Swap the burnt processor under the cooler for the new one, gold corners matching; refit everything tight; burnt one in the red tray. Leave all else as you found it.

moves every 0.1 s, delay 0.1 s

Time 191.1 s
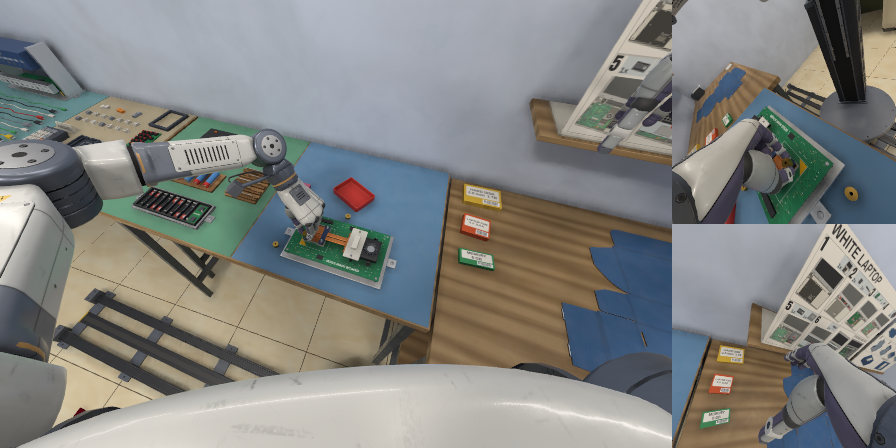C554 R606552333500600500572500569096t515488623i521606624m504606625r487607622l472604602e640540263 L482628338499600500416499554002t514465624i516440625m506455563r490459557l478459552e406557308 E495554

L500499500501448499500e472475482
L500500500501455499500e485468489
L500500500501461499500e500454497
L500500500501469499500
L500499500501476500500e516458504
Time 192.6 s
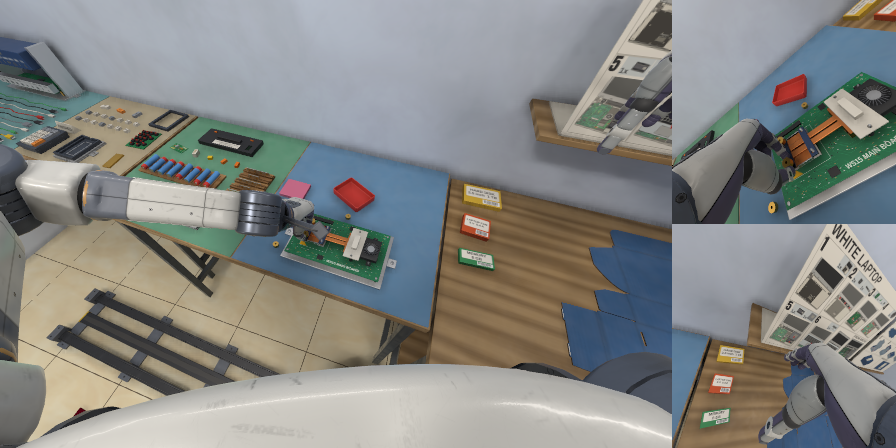C554 R606552333500600500572500569096t515488623i521606624m504606625r487607622l472604602e640540263 L482628338500600500477500403002t515465624i516440625m506455563r490458556l478458551e395553302 E495554

L500500501500434501500
L500500500500434502500e556515524
L500500499499434501500e557496522
L500500500499434501500e553486518
L500499500499439501500t502492498i501507498r500499500e543487512
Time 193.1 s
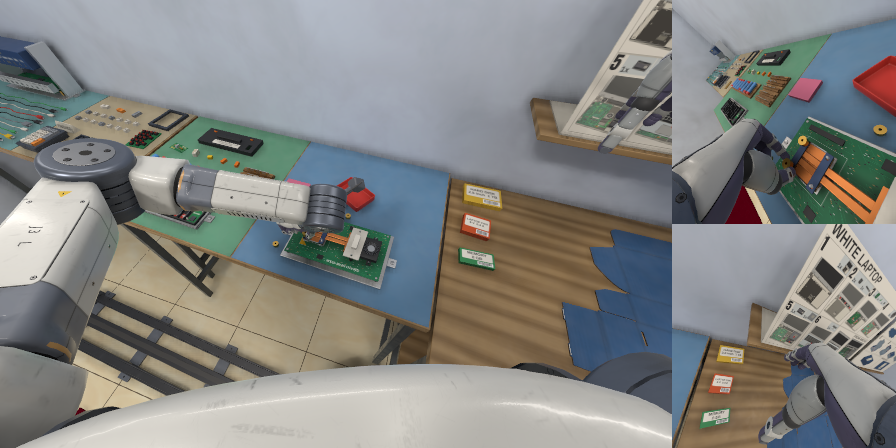C554 R606551333500600500573500569096t515488623i521606624m504606625r487607622l472604602e640540263 L482628338501600501577499437003t514466624i516441625m506455563r490458556l478458551e419560313 E495554

L500499499499461501500t501498499i500502499r500499500
L500500499499483501500t501501500i500499500r500501500
Lt501503500i500497500r500501500
Lt501504500i500496500
hold
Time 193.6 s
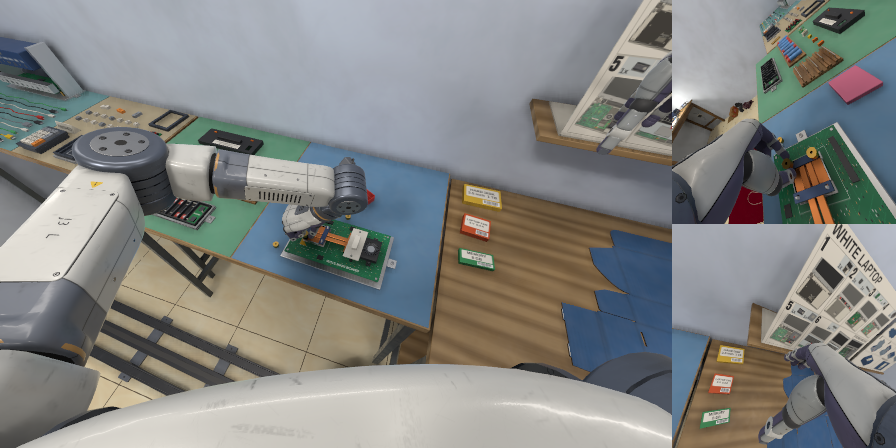C554 R606552333500600500572500569096t515488623i521606624m504606625r487607622l472604602e640540263 L482628338500600500598500478007t515469624i516439625m506455563r490458556l478458551e430558316 E495554

L500500500m500501503r500501502l500501502
Lm500500504r500501504l501502503
Li499499500m500501508l501503504
Lr500501506l501501504
Lm500499504l500500504
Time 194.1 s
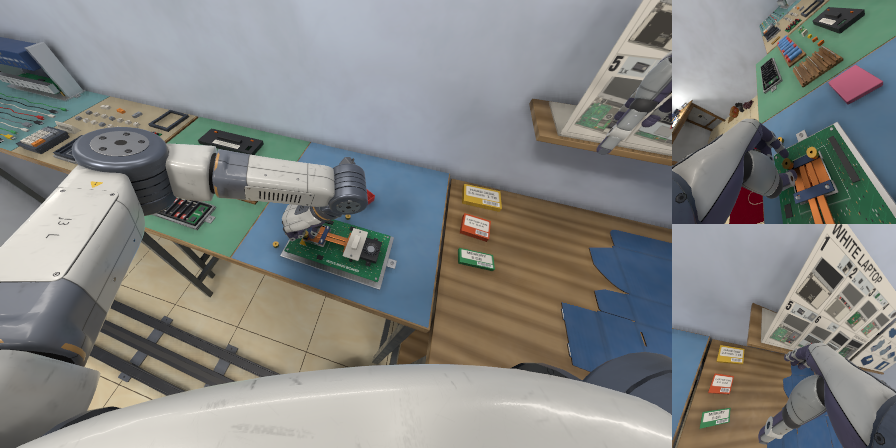C554 R606552333500600500572500569096t515488623i521606624m504606625r487607622l472604602e640540263 L482628338500600500597500478010t515471624i515435625m506456569r490459560l479461555e430558316 E495554

Lm500500502r500500504
Lm500500502r500500502l500500502
hold
Lm500500502r500500501
Le499508499
Le496518497
L500500500500513500500e490517496
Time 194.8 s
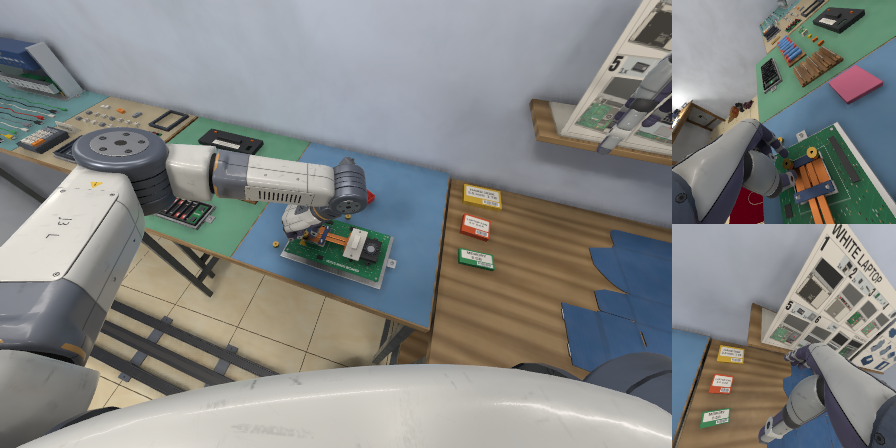C554 R606552333500600500573500569096t515488623i521606624m504606625r487607622l472604602e640540263 L482628338500600500597500478010t515471624i515435625m507456574r490460566l478461559e430559316 E495554

L500500500500537500500
L500500500500557500500
L499499500500564500500e460474491
L500500499500565500500e456473487
L500500499500566500500
